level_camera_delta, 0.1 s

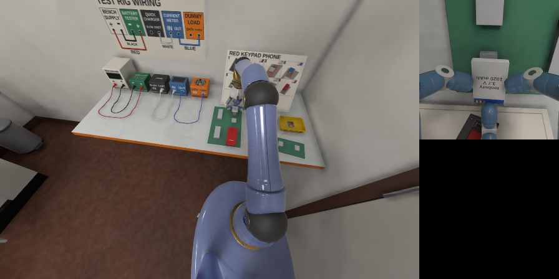R 153 582 633, 1 100 -1, -79 1 61, 33, tips 0 -27 133, 21 14 132, -19 11 131. Base. Camera 618, 0 82 57, 100 0 0

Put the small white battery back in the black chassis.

R500499500500500500485t500506497i497494498m501500500
